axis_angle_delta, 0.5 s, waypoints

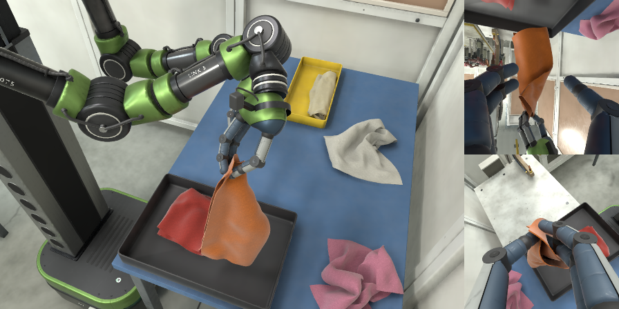R 631 -119 370, -26 -65 -71, -88 47 -11, 0, tips 0 -8 145, 12 4 146, -12 5 148. L 600 89 246, 28 -83 -48, 95 30 4, 60, tips 0 39 146, 12 -38 147, -12 -38 147. Base. Camera 790 -508 892, -25 61 -75, 93 38 0

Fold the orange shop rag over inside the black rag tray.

right position: -0.2 -0.3 0.4; rotation: -0.62 0.43 -0.66 5.1; thumb: 0.0 2.3 -1.3; index: 0.0 -1.7 -0.9; middle: 0.0 -2.0 -1.1
left position: -0.1 -0.1 0.1; rotation: -0.92 0.39 0.09 3.3; gripper: 6.0; thumb: 0.0 0.0 0.0; index: 0.0 0.0 0.0; middle: 0.0 0.0 0.0
base: 0.0 0.0 0.0
